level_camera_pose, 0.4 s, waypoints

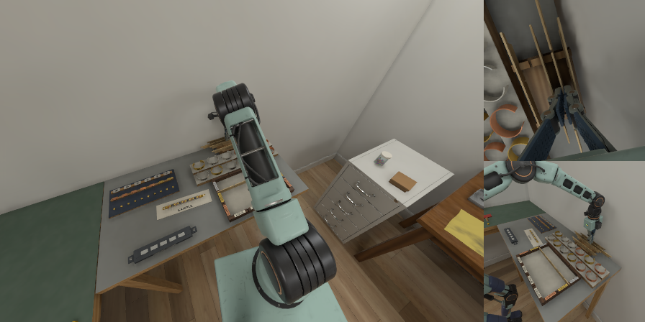R -85 623 731, -6 99 12, -44 -13 89, 2. Camera 683, 0 75 66, 100 0 0
R479656433494599512456487589002

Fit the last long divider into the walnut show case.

R481649427494599512456487589000
